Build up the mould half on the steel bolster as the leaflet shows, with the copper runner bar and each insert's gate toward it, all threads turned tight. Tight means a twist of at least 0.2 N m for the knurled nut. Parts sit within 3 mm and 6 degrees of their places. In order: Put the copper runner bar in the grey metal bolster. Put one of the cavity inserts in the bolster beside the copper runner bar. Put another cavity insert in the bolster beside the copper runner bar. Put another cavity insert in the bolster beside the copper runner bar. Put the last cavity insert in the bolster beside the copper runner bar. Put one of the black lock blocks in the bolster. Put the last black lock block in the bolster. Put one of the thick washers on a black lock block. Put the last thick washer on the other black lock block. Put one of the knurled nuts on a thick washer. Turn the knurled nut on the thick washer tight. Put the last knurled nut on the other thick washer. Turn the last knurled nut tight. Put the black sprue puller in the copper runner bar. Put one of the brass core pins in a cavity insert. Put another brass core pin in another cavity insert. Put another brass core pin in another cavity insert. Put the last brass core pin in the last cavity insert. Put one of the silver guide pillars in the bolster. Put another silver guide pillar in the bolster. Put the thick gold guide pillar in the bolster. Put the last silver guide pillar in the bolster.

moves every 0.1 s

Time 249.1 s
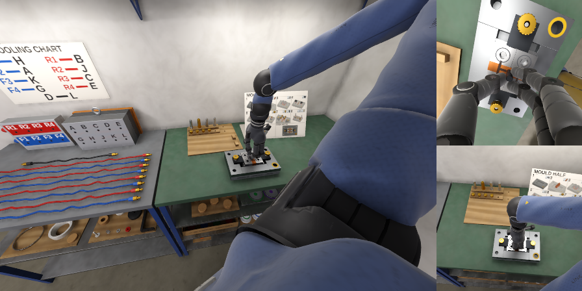C541 R544632386500600502541501409002t500485677i515512678m485506676e624480351 E456540

Rt500506498i500491497
Rt500504499i500493498m500501501
Ri500492497
R500494498
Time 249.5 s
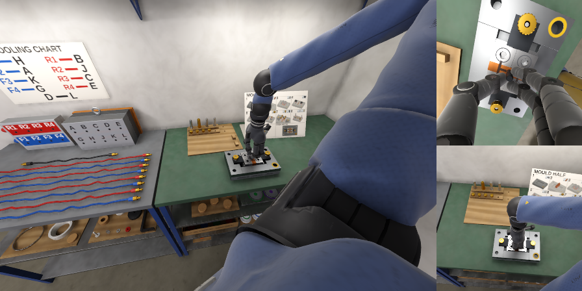C541 R544631386500600502541501409002t500485677i515512679m485506677e624480351 E456540

R499490498i500493497
R497489498
R496491497
R497495497
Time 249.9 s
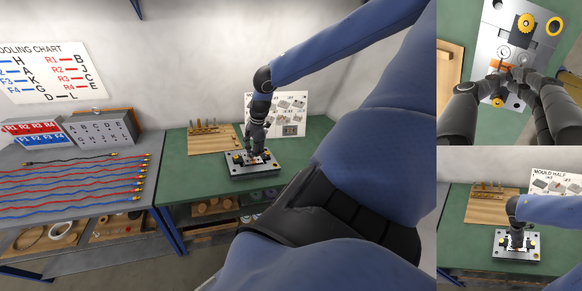C541 R543628386500600502541502409002t500485677i515512679m485506677e624478350 E456540

hold
hold
hold
R499498498498500501500
R499498498496500502500
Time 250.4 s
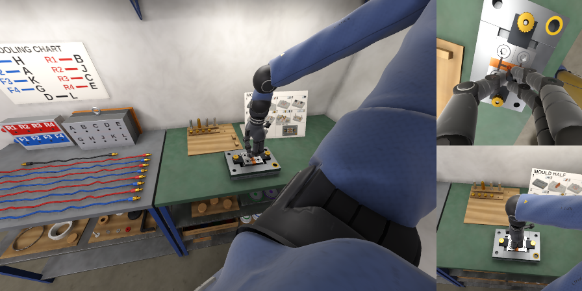C541 R543628386500600501541501409002t500485677i515512679m485506677e624478350 E456540

R500498499495500502500
R501499500496501502500e501502500
R500499500497501501500
hold
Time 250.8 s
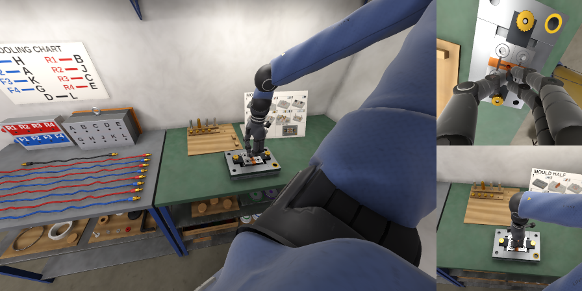C541 R543628386497600495540496409002t500485677i515512679m485506677e624478349 E456540

R499498498
hold
hold
R501501500501499500500
